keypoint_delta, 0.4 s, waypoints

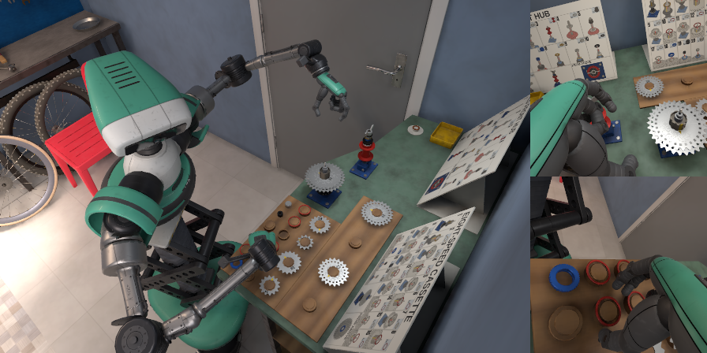R -117 952 536, -1 100 2, -18 -2 98, 53, tips 15 13 124, 24 81 125, 6 81 125, -10 40 66, -21 39 60. L 131 747 916, -19 91 -38, -88 1 47, 40, tips 16 -9 117, 15 -85 118, 6 -43 75, -9 -40 66, -21 -39 60. Base. Camera 995, -8 74 67, 99 10 0

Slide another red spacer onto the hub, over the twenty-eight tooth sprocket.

R499515499502500495500500504t500500500i500500500r500500499l500500499 L500500500504500498496500502t500500500i500501500m500499501r500500499l500500500 B500500500
